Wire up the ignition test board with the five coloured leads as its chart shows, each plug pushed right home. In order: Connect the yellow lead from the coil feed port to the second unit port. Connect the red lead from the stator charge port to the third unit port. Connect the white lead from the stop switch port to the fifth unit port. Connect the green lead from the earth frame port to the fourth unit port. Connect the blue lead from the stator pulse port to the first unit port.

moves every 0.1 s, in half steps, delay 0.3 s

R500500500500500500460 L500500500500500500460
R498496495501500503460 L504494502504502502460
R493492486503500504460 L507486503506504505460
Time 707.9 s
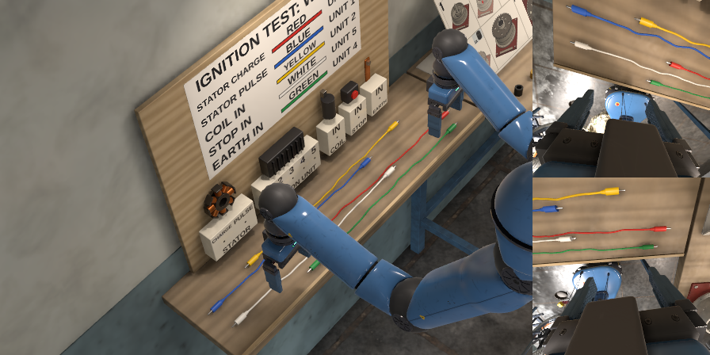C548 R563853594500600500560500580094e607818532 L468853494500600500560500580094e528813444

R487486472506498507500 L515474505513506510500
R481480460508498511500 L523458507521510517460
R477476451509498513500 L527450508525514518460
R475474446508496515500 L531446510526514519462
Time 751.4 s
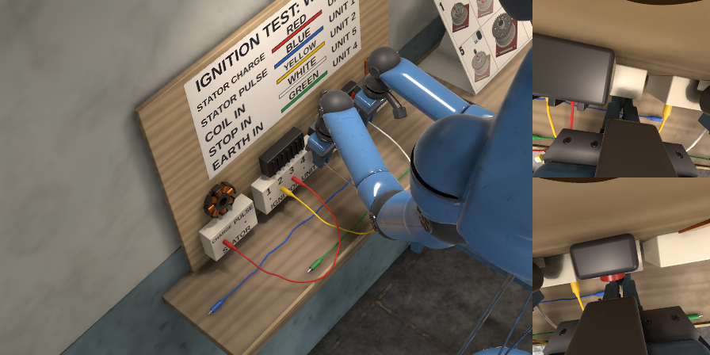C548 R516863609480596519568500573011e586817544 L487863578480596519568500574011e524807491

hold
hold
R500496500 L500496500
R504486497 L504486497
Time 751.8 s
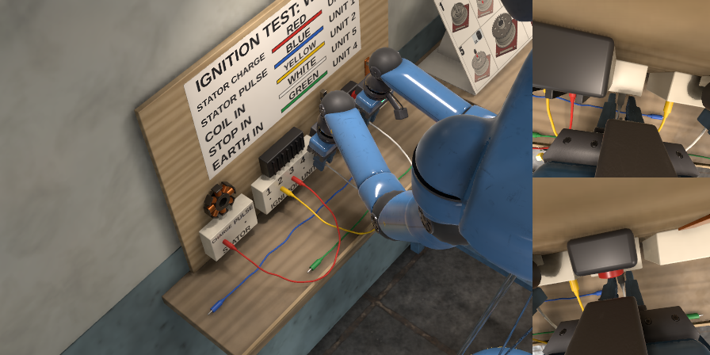C548 R516863609480596519568500573018e586817543 L488863578480596519568500574018e524807490

R511474492 L509474491
R519462487500504500500 L511462481500496500500
R528456489500510500500 L510458469501490498500
R537468493500518500500 L505470458504482497500
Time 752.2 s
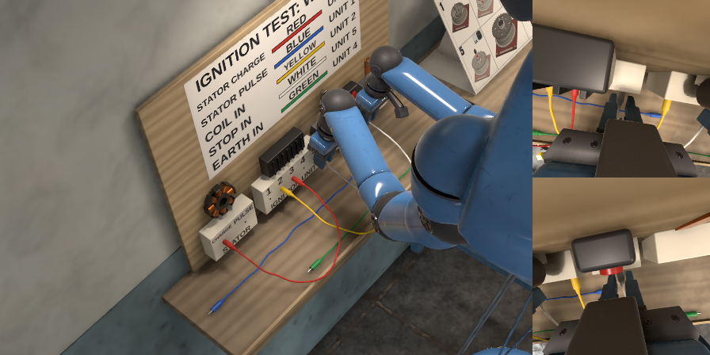C548 R517861608480596519568500573018e586817543 L488861577480596519568500574018e524807490

R541484497498526499500 L497484450504474497500
R543494503498532499500 L491494445504468497500
R547500504500536500500 L487500443504464495500
R548502505500536500500 L488504441504464495500
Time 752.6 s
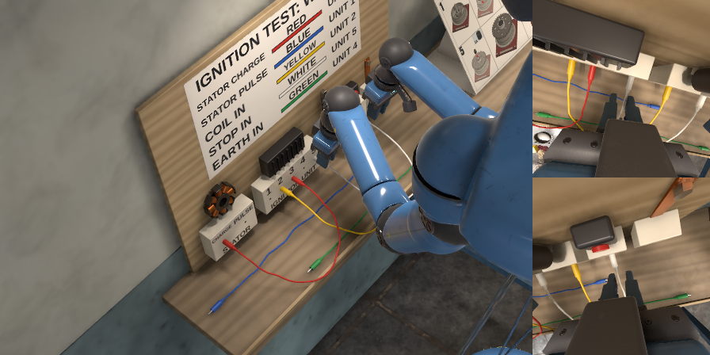C548 R524853606481596521575500566018e589819541 L490853570479596518560497580018e526811485

R549502503500536500500 L491502440504464495500
R547502503501536498500 L490502442504464495500
R547502503501536498500 L490502442504466495500
R547500504500536500500 L488502441504466495500
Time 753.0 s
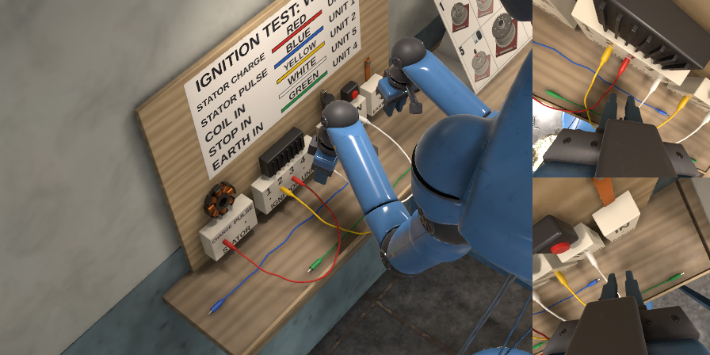C548 R534853607487596524590501543018e593821538 L487853557478596516536493593018e527816476

R548502505500536500500 L488502441504464495500
R549502503500536500500 L488502441504464497500
R547502503500536500500 L488502441504466497500
R547500503500536500500 L490502442504466495500
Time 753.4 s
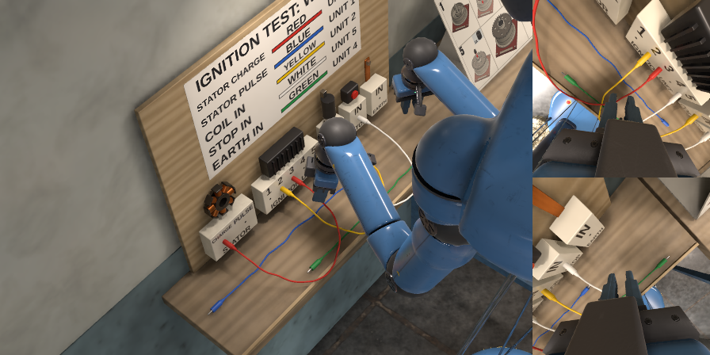C548 R545854608495596527599501516018e597822536 L485854544477596514509488599018e529820467

R547500503501534498500 L490502442504464495500
R549502503501534498500 L488502441504464495500
R547504503500536500500 L488500441504466495500
R543508503500536500500 L490500447504466497500
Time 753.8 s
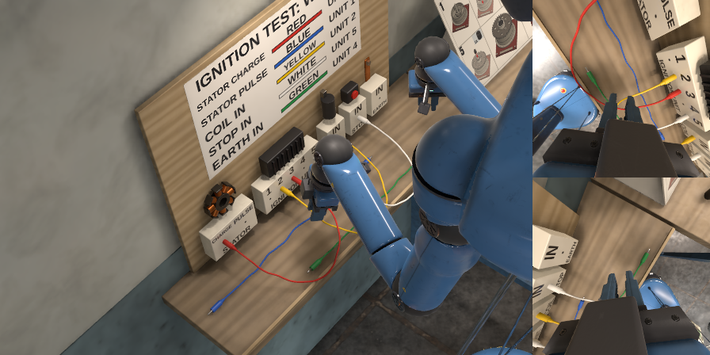C548 R556854609502596528599501488018e601823534 L482854531477597511481484597018e531823458

R537516502498536499500 L490502455504464497500
R529532505498536499500 L489502466504464495500
R519542507500536500500 L490502475504466495500
R513546506500532500500 L488502483504468497500
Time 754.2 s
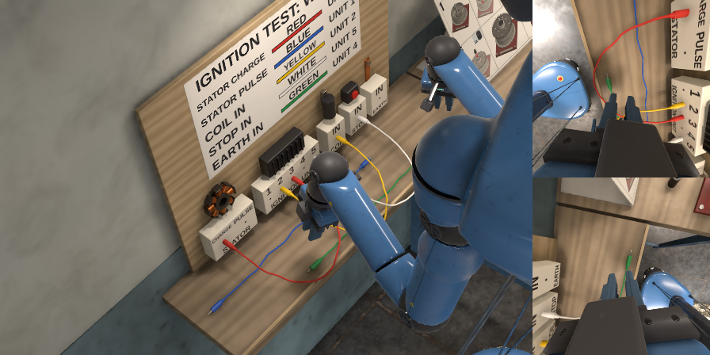C548 R566855609510596526592501462018e603824532 L479854518477597509455482588018e533825451

R508544506500528500500 L490502489504470497500
R505532504500522500500 L493500492504480497500
R504520502500514500500 L495500496503488499500
hold
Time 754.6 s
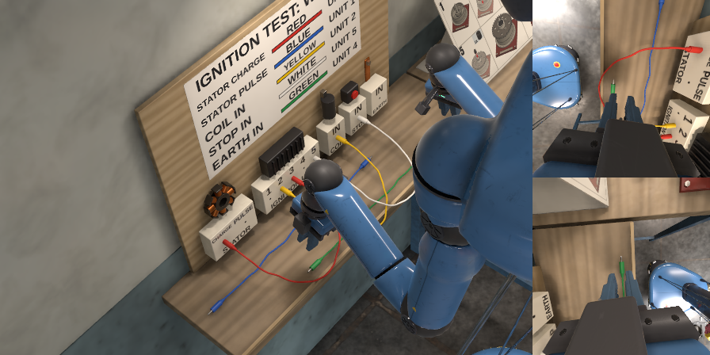C548 R570865611517596521579500439018e604824533 L477855513478597506434481572018e534825448

hold
hold
hold
hold
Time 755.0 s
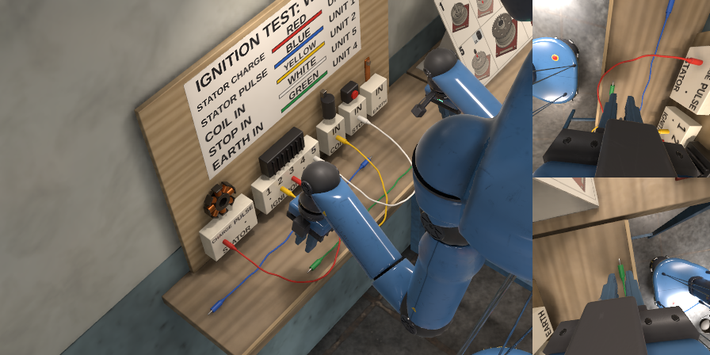C548 R570869611518596520573500432018e603824534 L476855512479598506428480566018e533825448

hold
hold
L497498501
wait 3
R500506500 L503516504494500499500
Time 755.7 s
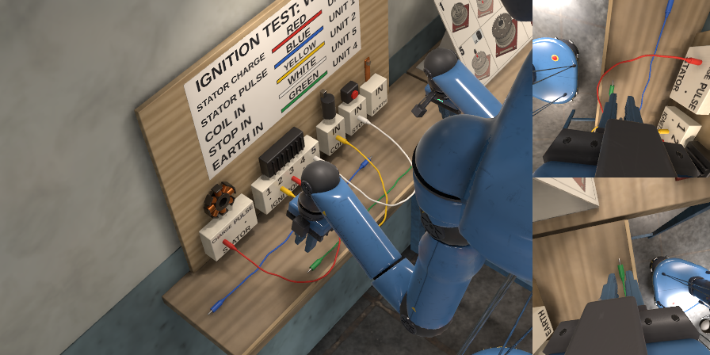C548 R570869611518596520573500432018e603824534 L476855513479598506428480567018e533825448

R500512500 L508536506487498498500
R500518500501502498500 L511552510480498499500
R500522500 L513564510476500500500
R499524502 L515568511477500498500
R500524500 L513564510479500497500
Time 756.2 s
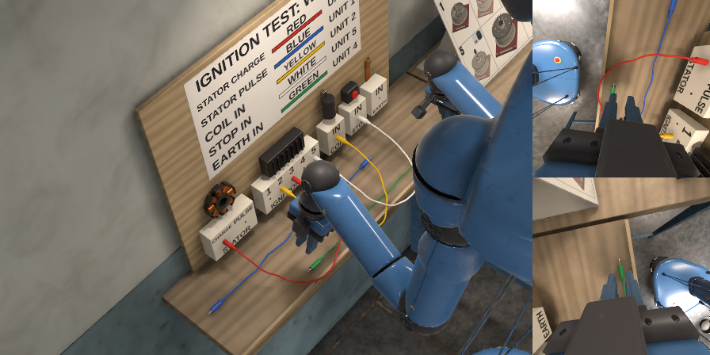C548 R570870611518596520573500432018e603824533 L477859513479598501427484567018e533825450

R500522500 L509550509486500498500
R500522500 L505536503492500498500
R500518500 L502524501
R501514498 L500516500
